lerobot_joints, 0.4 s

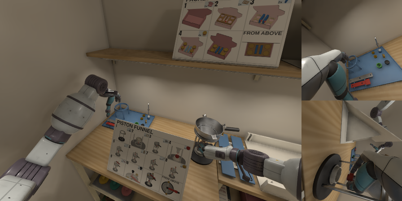R joints 63 72 -85 112 0 4 -4, 640 -258 92, 87 12 -49, -11 99 4, 16, tips 21 33 153, 23 81 155, 9 56 78. L joints 52 36 -21 97 33 -89 18, 779 331 227, 0 7 -100, -100 3 1, 119, tips 22 30 142, 30 -146 143, 5 -146 144. Torso joints 552. Base. Camera 138 10 695, 85 9 -52, 10 -99 0
{"right_j1.pos": 63.4, "right_j2.pos": 72.2, "right_j3.pos": -84.5, "right_j4.pos": 112.4, "right_j5.pos": -0.2, "right_j6.pos": 3.7, "right_j7.pos": -3.9, "right_grip.pos": 13, "right_thumb_x.pos": 21.1, "right_thumb_y.pos": 32.5, "right_thumb_z.pos": 153.3, "right_index_x.pos": 22.9, "right_index_y.pos": 81.4, "right_index_z.pos": 154.9, "right_middle_x.pos": 8.8, "right_middle_y.pos": 56.3, "right_middle_z.pos": 78.4, "left_j1.pos": 52.5, "left_j2.pos": 36.0, "left_j3.pos": -21.2, "left_j4.pos": 97.2, "left_j5.pos": 33.5, "left_j6.pos": -89.2, "left_j7.pos": 17.8, "left_grip.pos": 100, "left_thumb_x.pos": 21.6, "left_thumb_y.pos": 30.4, "left_thumb_z.pos": 141.8, "left_index_x.pos": 29.8, "left_index_y.pos": -146.1, "left_index_z.pos": 143.0, "left_middle_x.pos": 5.3, "left_middle_y.pos": -146.1, "left_middle_z.pos": 144.4, "t1.pos": 552.5, "forward.pos": 0.0, "left.pos": 0.0, "turn_left.pos": 0.0}

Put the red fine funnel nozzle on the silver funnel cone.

{"right_j1.pos": 63.6, "right_j2.pos": 72.1, "right_j3.pos": -84.9, "right_j4.pos": 112.2, "right_j5.pos": -0.3, "right_j6.pos": 3.8, "right_j7.pos": -3.8, "right_grip.pos": 16, "right_thumb_x.pos": 21.2, "right_thumb_y.pos": 31.7, "right_thumb_z.pos": 153.2, "right_index_x.pos": 22.7, "right_index_y.pos": 84.2, "right_index_z.pos": 155.0, "right_middle_x.pos": 8.8, "right_middle_y.pos": 56.4, "right_middle_z.pos": 78.4, "left_j1.pos": 52.6, "left_j2.pos": 36.0, "left_j3.pos": -21.2, "left_j4.pos": 97.2, "left_j5.pos": 33.5, "left_j6.pos": -89.2, "left_j7.pos": 17.8, "left_grip.pos": 100, "left_thumb_x.pos": 21.0, "left_thumb_y.pos": 30.1, "left_thumb_z.pos": 141.5, "left_index_x.pos": 29.8, "left_index_y.pos": -145.9, "left_index_z.pos": 143.1, "left_middle_x.pos": 5.3, "left_middle_y.pos": -146.0, "left_middle_z.pos": 144.4, "t1.pos": 552.3, "forward.pos": 0.0, "left.pos": -0.1, "turn_left.pos": 0.0}
